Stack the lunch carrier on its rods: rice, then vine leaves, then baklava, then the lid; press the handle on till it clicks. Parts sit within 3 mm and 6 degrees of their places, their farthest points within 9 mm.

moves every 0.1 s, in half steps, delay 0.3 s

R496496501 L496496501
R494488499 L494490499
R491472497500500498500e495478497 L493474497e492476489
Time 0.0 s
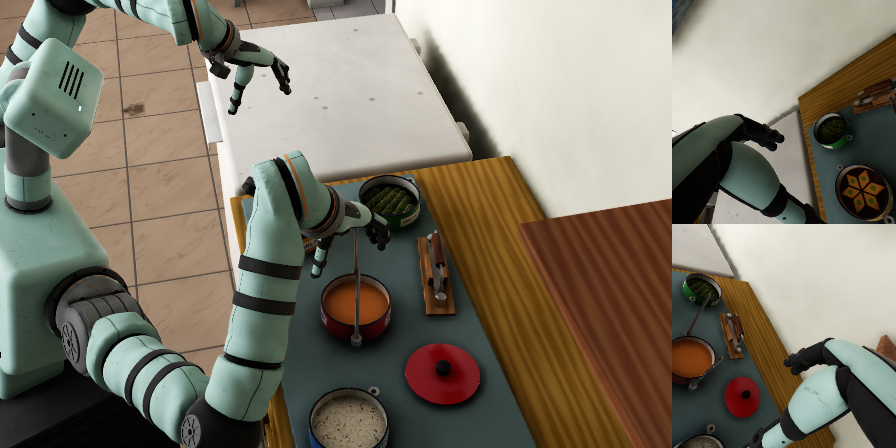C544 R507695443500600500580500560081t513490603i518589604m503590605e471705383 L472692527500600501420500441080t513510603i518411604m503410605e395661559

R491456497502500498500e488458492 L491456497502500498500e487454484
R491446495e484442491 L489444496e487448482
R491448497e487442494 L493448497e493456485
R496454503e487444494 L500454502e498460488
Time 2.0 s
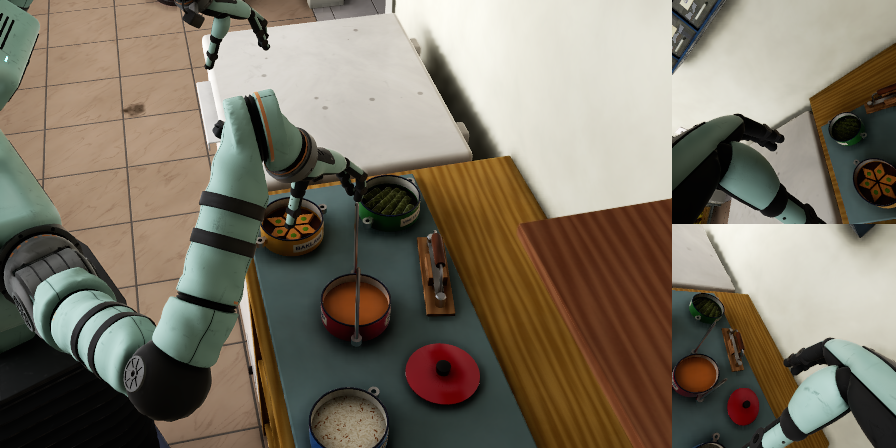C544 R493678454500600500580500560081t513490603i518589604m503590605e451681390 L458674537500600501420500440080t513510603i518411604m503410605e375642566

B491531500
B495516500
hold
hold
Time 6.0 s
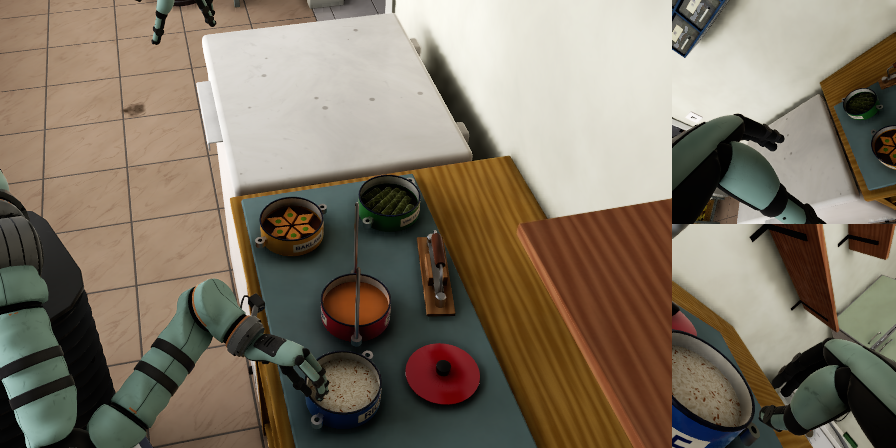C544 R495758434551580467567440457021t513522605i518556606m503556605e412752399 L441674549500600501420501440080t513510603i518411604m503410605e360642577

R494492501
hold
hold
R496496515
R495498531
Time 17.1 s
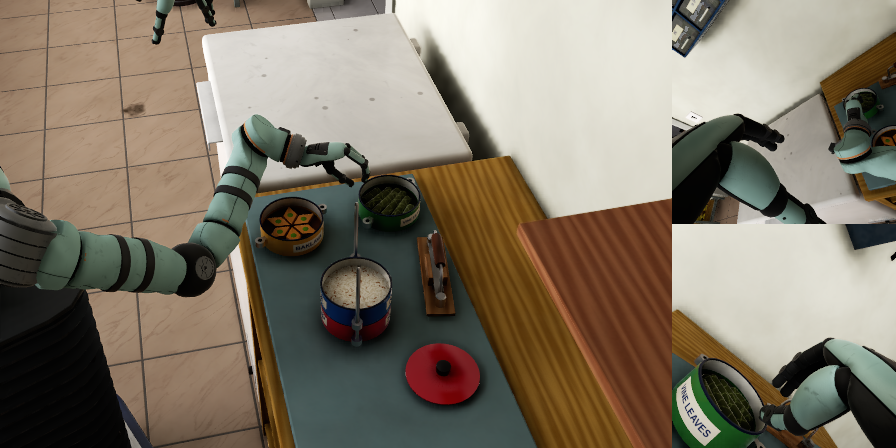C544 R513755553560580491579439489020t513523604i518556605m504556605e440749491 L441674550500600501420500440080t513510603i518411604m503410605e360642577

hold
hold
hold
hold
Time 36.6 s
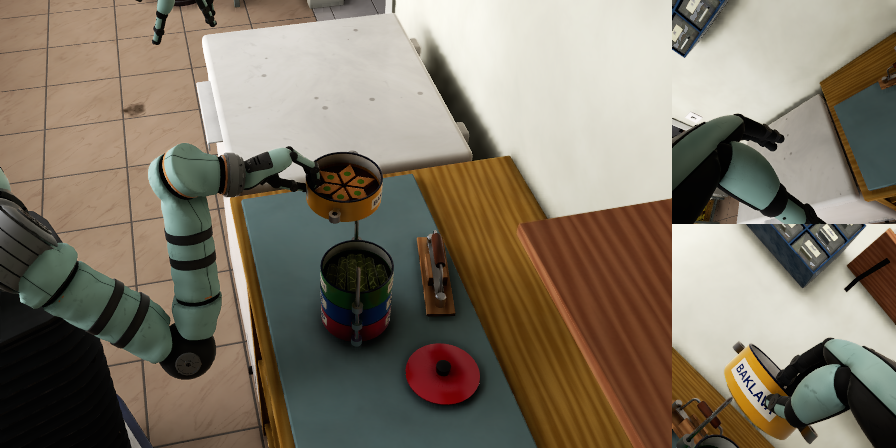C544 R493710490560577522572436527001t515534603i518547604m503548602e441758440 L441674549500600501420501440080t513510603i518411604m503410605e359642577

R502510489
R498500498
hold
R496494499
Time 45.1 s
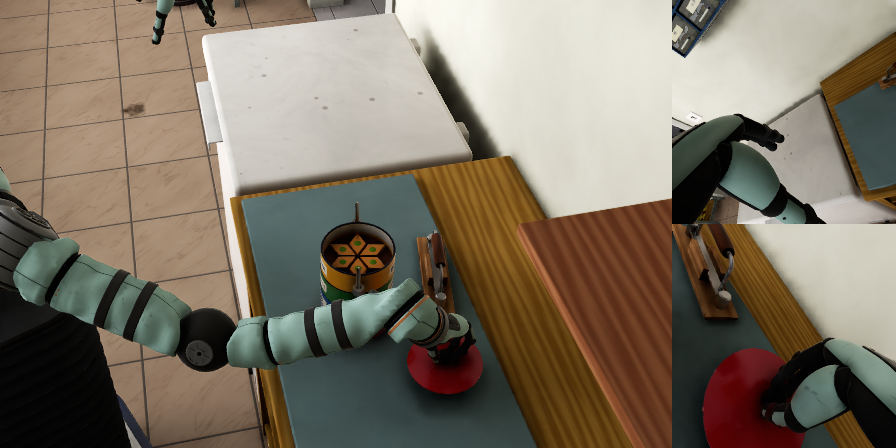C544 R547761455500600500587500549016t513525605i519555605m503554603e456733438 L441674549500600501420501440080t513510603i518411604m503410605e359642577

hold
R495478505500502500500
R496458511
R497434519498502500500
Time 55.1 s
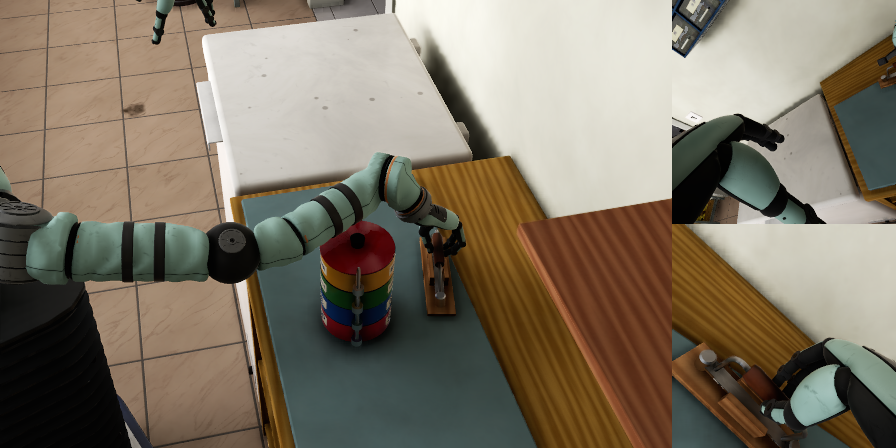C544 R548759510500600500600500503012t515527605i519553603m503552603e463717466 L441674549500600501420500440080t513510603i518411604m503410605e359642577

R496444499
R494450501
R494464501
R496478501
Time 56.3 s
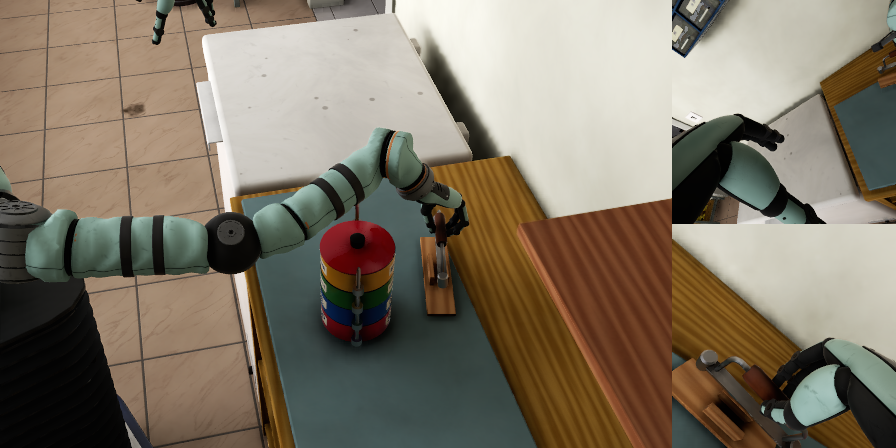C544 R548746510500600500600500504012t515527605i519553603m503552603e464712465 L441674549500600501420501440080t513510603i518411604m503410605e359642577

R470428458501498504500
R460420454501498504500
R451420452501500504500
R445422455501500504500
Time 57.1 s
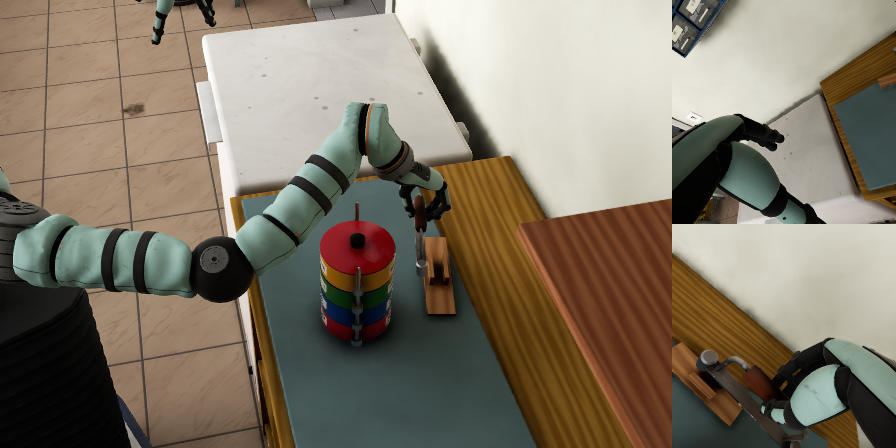C544 R533720494497600501600503505012t515527605i519552603m503552603e463703442 L441674549500600501420500440080t513510603i518411604m503410605e359642577

R421454475501500504500
R438474482
R460492491501498504500
R479498498
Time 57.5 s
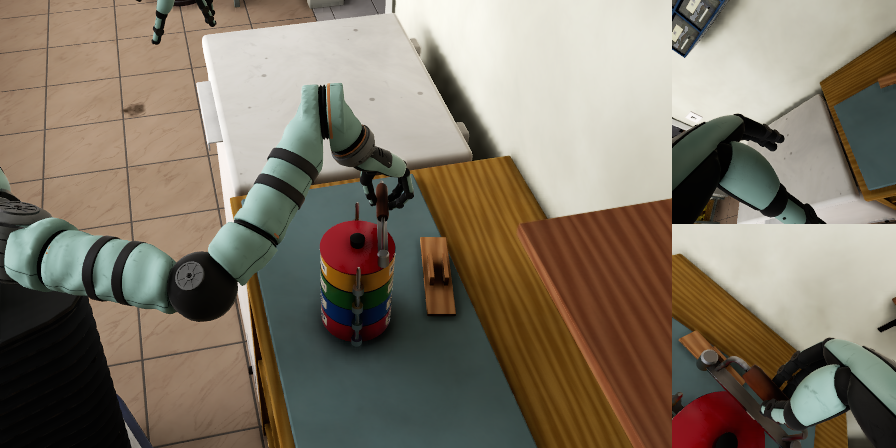C544 R517709487495600501600505506012t515527605i519552603m503552603e458696429 L441674549500600501420500440080t513510603i518411604m503410605e359642577

hold
R496496501498500502500
R496496501
hold
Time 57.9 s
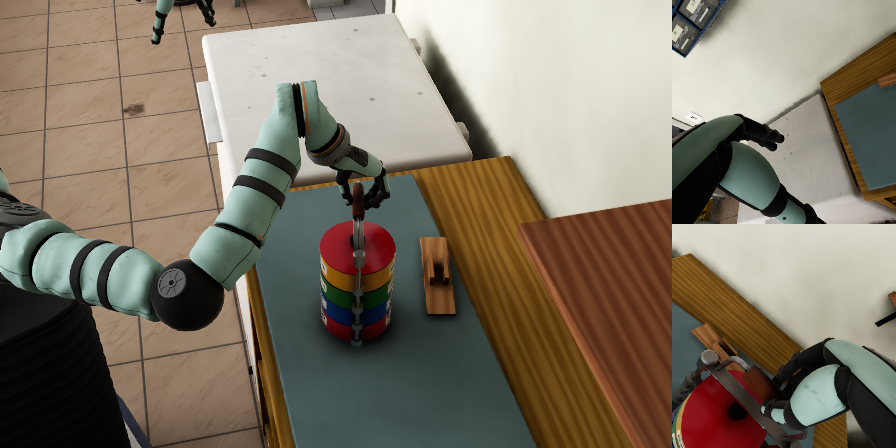C544 R512709486493600501600507506012t515527605i519552603m503552603e456695425 L441674549500600501420500440080t513510603i518411604m503410605e360642577

hold
R498502500502500502500
R498510500
R498512500500500502500
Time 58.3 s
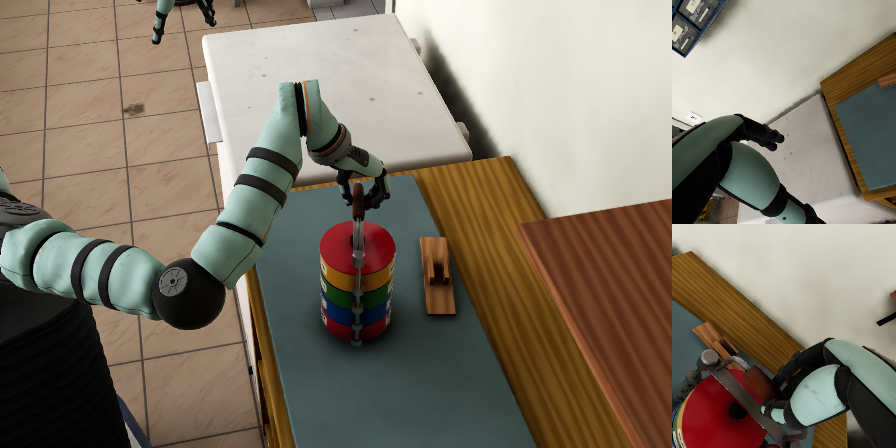C544 R512709486492600501600508506012t515527605i519552603m503552603e456695426 L441674549500600501420501440080t513510603i518411604m503410605e359642577

R498512500
R496512501
R496512501
R496512501
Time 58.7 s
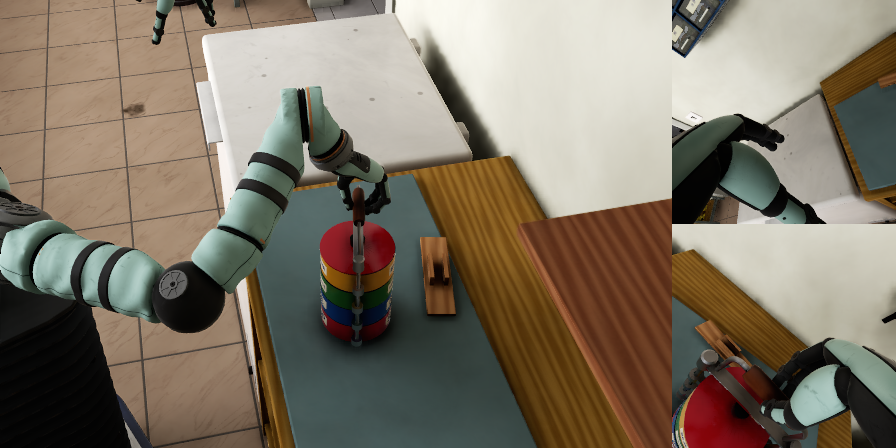C544 R512713486491600502599509507012t515527605i519552603m503552603e456696425 L441674549500600501420500440080t513510603i518411604m503410605e359642577

R496514501
R496516501
R498520500
R498520500
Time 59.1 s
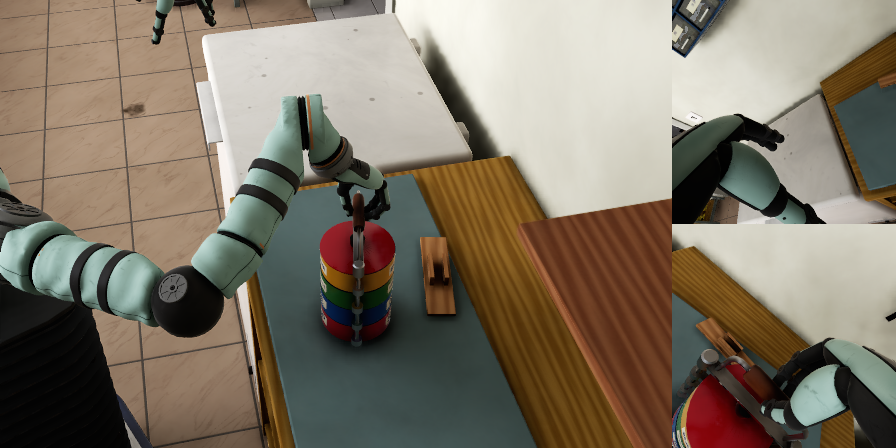C544 R512715486491600502599508506012t515527605i519552603m503551602e456697424 L440674549500600501420501440080t513510603i518411604m503410605e359642577

R498518500
Rm500493497
Rm500493498
R496514501
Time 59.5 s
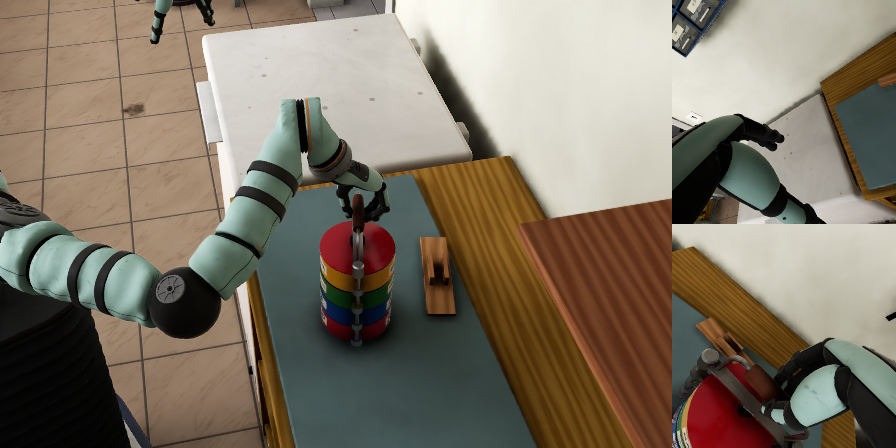C544 R512716486492600502599508506012t515527604i519552602m503551601e456697424 L440674550500600501420501440080t513510603i518411604m503410605e360642577

R496506501i499493498
R498498500
R496492501
R496486501
hold
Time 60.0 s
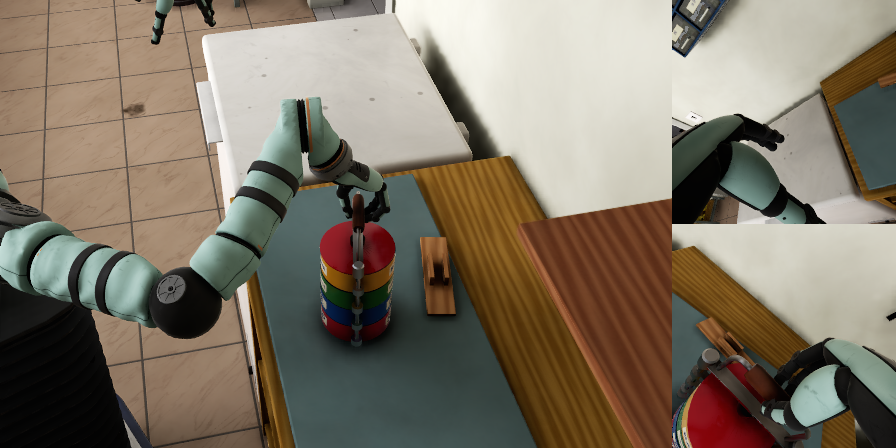C544 R512715486491600502599509507012t515527605i519552603m503551602e456697424 L441674549500600501420500440080t513510603i518411604m503410605e360642577

hold
hold
hold
R496492499t500510497i500496499m500496499
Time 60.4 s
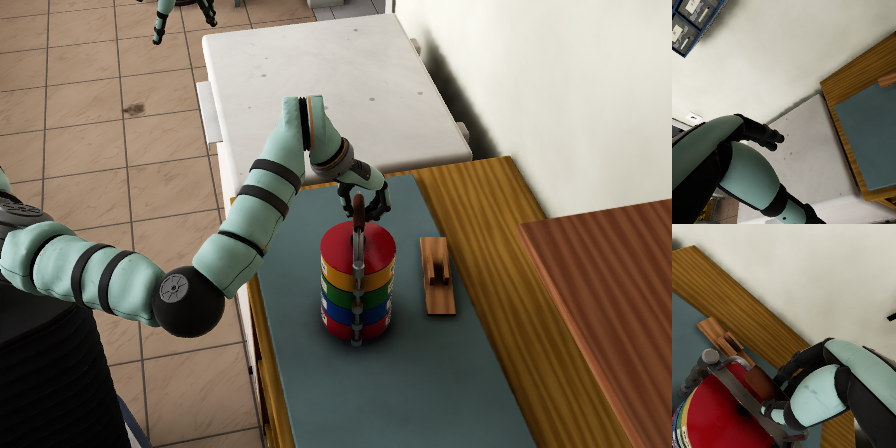C544 R512715486491600502599509507013t515527605i519553603m503551602e456697424 L441674549500600501420500440080t513510603i518411604m503410605e359642577

R496496501t500499500i500499500m500499500
Ri500501500m500501500
Rt500499500i500502500m500502500
Rt500498500i500502500m500502500
R496492501t500497500i500502500m500502500
R496478501t499489500i500510501m500509501
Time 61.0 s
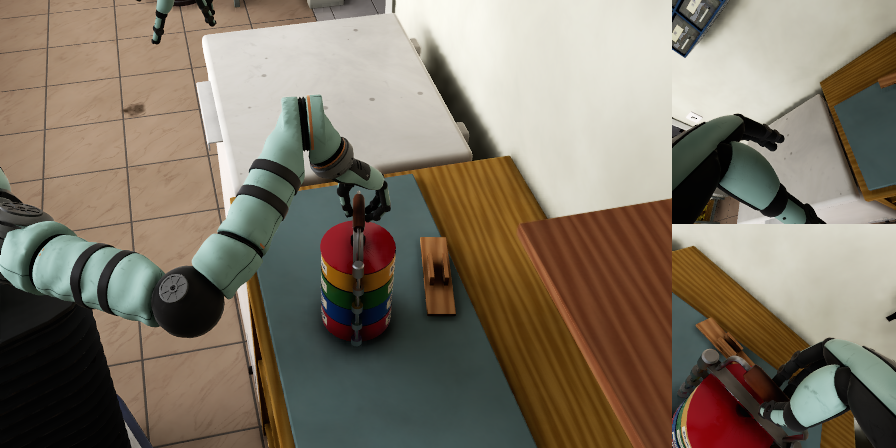C544 R512715486491600502599509506016t515525605i519555604m502553603e456697424 L441674549500600501420501440080t513510603i518411604m503410605e359642577

R492462499t499485500i499517502m500516502
R473446499t499485500i499518502m501517502
R453436498i499510500m501510501
R432438496t499495499
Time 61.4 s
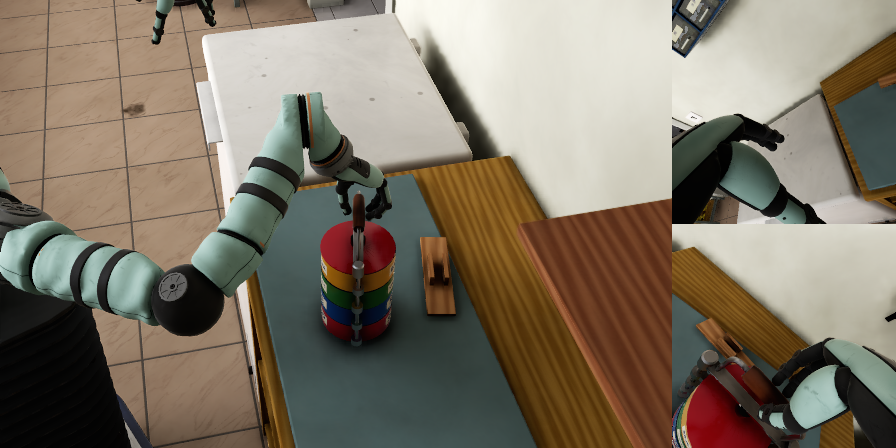C544 R512711486491600502599509506035t514516605i519564605m502562604e456695425 L441674549500600501420500440080t513510603i518411604m503410605e359642577

R422446495i499499500m500501500
R436460495m500501500
R457472497
R477484498
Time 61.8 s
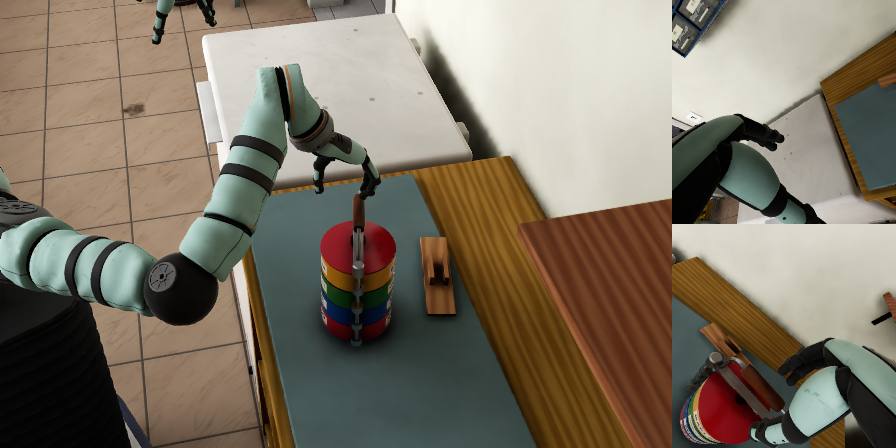C544 R499698485492600502599508506054t513506604i518574605m503572605e452687422 L441674549500600501420500440080t513510603i518411604m503410605e359642577

hold
hold
R496496501
hold
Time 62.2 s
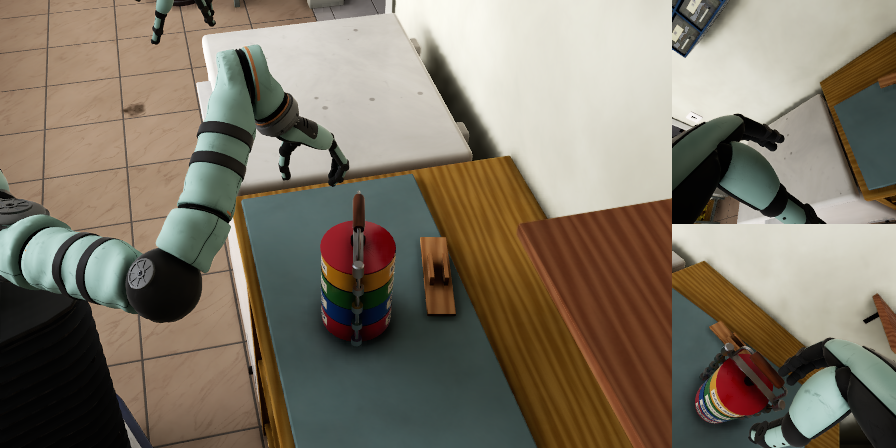C544 R493695484491600502599509506054t513506604i518573606m503573605e451684420 L441674549500600501420500440080t513510603i518411604m503410605e360642577

hold
hold
hold
hold
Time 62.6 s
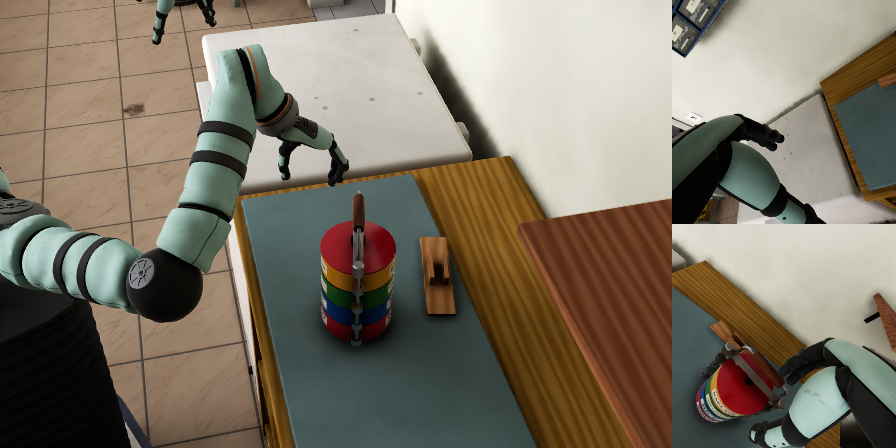C544 R493695484491600502599509506054t513506604i518573606m503573605e451684420 L441674549500600501420501440080t513510603i518411604m503410605e360642577

hold
hold
hold
hold
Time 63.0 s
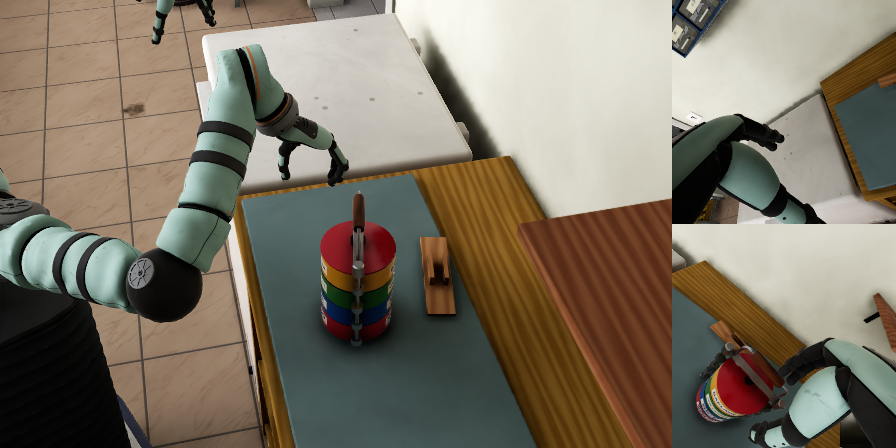C544 R493695484491600502599509506054t513506604i518573606m503573605e451684420 L441674549500600501420500440080t513510603i518411604m503410605e360642577

hold
hold
hold
hold
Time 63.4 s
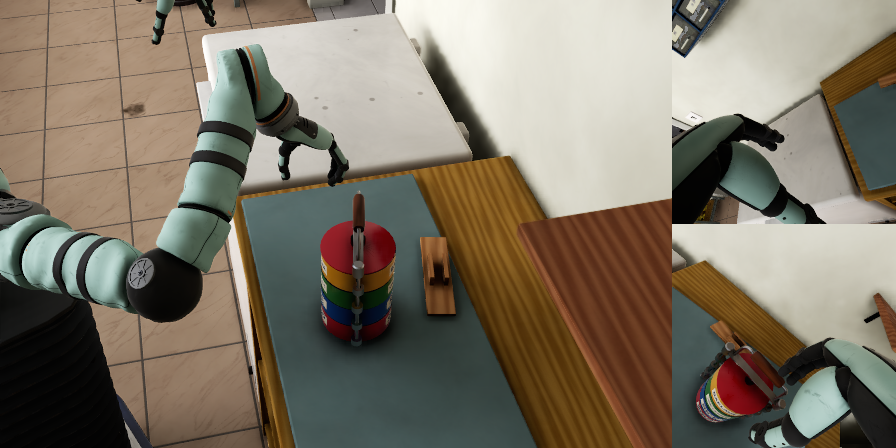C544 R493695484491600502599509506054t513506604i518573606m503573605e451684420 L441674549500600501420501440080t513510603i518411604m503410605e360642577

done
